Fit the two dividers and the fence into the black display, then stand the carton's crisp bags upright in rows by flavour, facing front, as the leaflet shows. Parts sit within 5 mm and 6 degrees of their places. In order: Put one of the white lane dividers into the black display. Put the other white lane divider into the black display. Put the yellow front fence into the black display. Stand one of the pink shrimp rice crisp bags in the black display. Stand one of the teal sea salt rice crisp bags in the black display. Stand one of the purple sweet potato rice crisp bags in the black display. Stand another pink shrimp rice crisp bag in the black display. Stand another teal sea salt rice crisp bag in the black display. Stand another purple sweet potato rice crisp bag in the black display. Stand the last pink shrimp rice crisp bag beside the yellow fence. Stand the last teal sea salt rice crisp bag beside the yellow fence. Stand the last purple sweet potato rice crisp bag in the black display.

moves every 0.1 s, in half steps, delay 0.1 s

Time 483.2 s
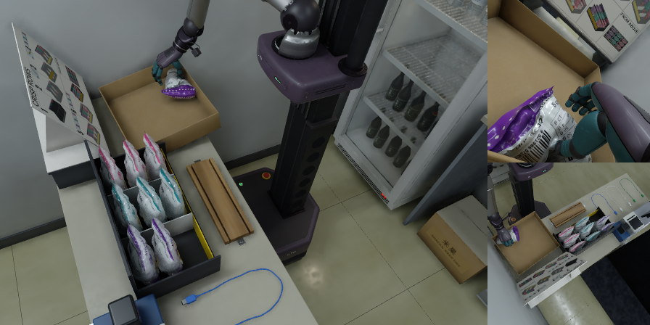C550 R443743548499600502410500456057t515510624i521582625m504582625r487581621l473582611e489606553

R458558474500486500500t500505500r500498500l500500499e469566494
R479570484t500508500i500497500m500499500r500496500l500494500
R493576495t501519497i500491499m500497499r500495500l500495500
R500574498t502529494i500485498m500493499r500495500l500494500
R504564499t502523495r500495500l500495500
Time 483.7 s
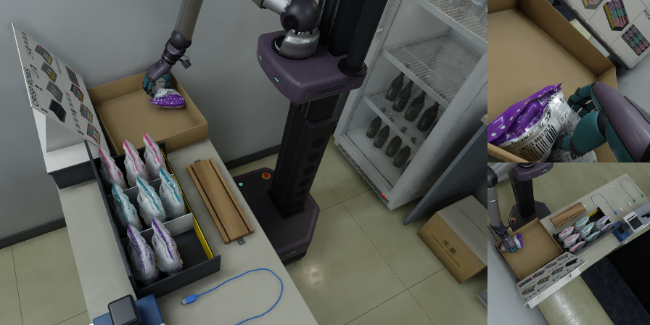C550 R434755543499600501414500449040t515522623i521576625m504577625r487575622l473577609e482619551

R509554498t502511498i500490499m500494500r500495500l500495500
R511544498t502502501r500494500l500494500
R513544498t502499501i500494500
Rt503498501m500497500
Rt503498501i501495500r500497500l500498500
